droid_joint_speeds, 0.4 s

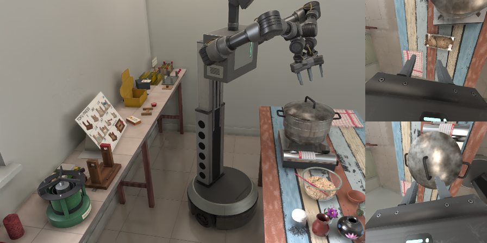R joints 120 4 -107 106 -61 6 56, 510 24 1212, 29 18 -94, -62 -71 -33, 45. L joints 123 44 -123 132 -68 -9 -81, 480 307 1150, 34 4 -94, -90 -26 -34, 50. Torso joints 876. Base. Camera 1014 -1560 1794, -59 66 -46, 76 65 -4

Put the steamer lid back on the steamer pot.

done
